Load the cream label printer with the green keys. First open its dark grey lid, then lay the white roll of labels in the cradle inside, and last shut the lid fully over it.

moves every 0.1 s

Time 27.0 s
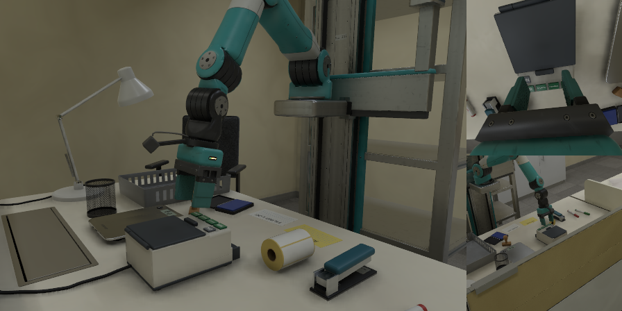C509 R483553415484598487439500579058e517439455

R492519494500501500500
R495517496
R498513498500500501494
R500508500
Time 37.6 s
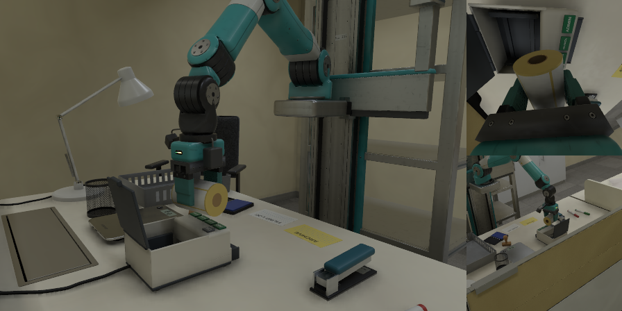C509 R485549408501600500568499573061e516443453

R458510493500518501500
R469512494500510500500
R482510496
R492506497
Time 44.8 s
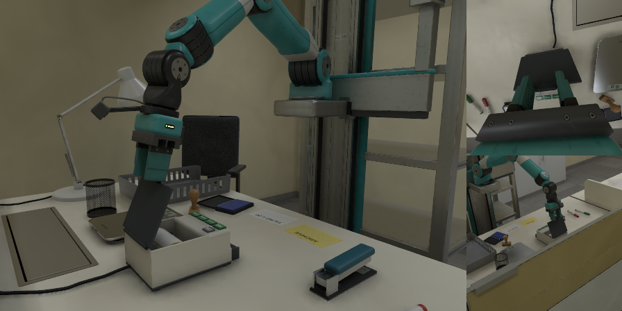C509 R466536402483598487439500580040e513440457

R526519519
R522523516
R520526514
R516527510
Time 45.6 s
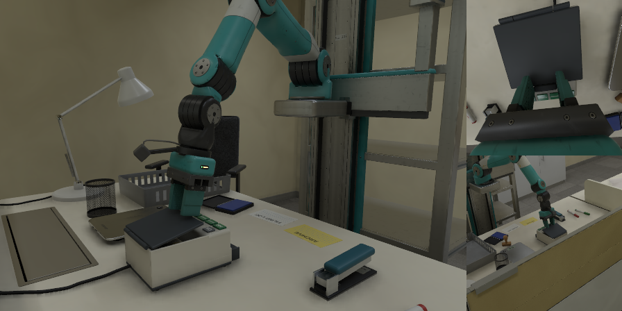C509 R480556412483598487440500580040e515443454

R502515500
R501511499
R501510499
R500509498
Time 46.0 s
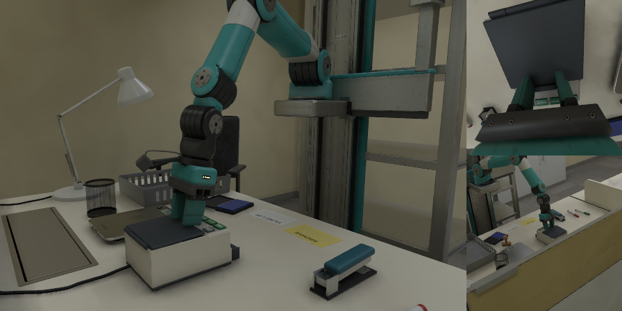C509 R480561413483598488440500580040e514447453

R500509498
R500507498
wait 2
R500503499
R500500500500500500510
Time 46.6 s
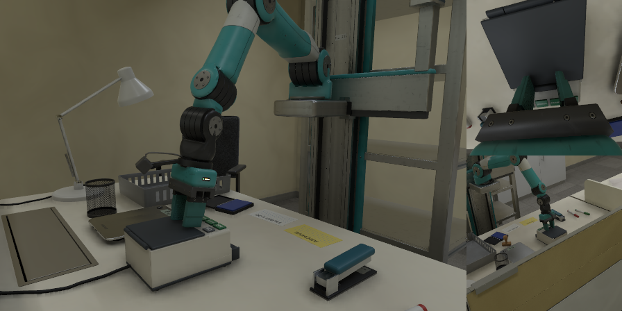C509 R480562413483598488440500580039e514447453

R500500500500500500507
hold
hold
R500497500500500500540
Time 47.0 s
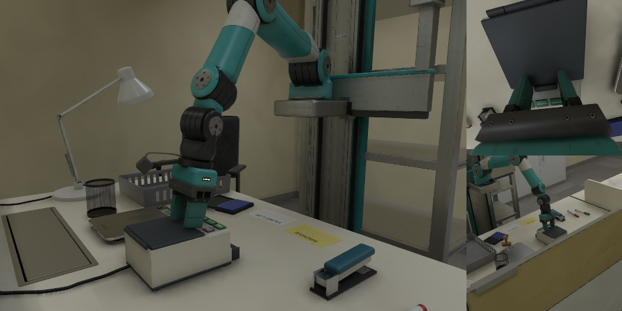C509 R480562413483598488440500580047e514447453

R501486501500500500540
R503474502500500500537
R508462505
R512458509
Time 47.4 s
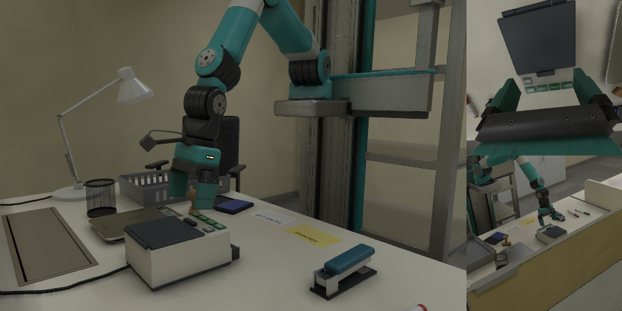C509 R483549414483598488440500580094e517438456

R512464510
R510477508
R506491504
R502497501
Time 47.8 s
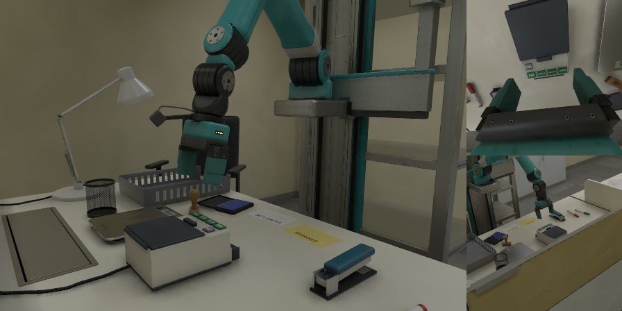C509 R486540417483598488440500580094e521428460

hold
hold
hold
hold
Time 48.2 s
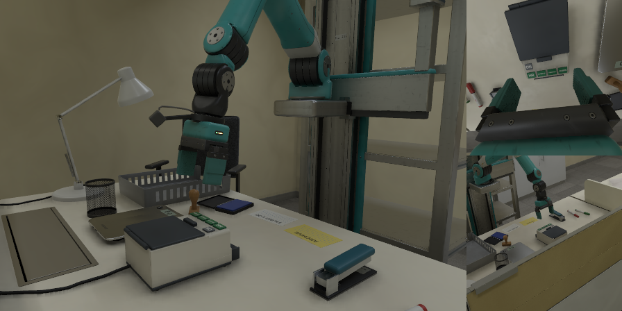C509 R486540417483598488440500580094e521428460

hold
hold
hold
hold
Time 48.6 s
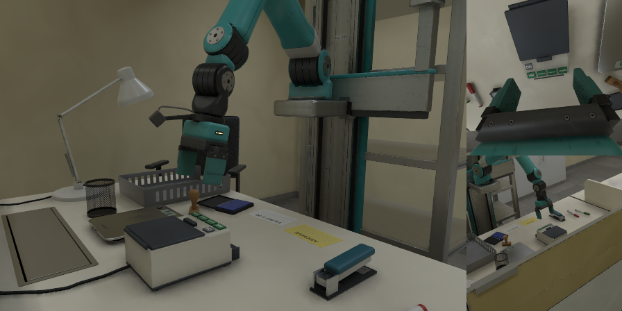C509 R486540417483598488440500580094e521428460

done
